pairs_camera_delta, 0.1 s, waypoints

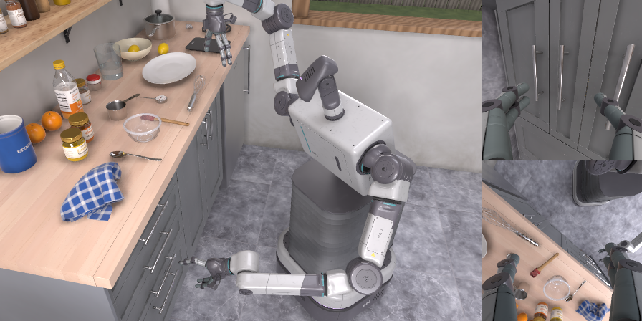R -89 -388 1462, 0 79 61, 54 51 -66, 126, tips 0 -75 146, 12 74 147, -12 74 147. L -178 408 1449, -86 26 44, -47 -76 -46, 100, tips 0 59 145, 12 -58 147, -12 -58 147. Camera 1312, 0 -79 -61

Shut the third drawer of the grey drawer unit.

done
